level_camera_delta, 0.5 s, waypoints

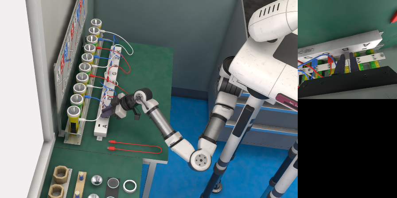R -34 1452 1166, -73 68 5, -7 0 -100, 15. Base. Camera 2285, 9 75 66, 99 -12 0

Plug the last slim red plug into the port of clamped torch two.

R509490500500500502513 B500500500
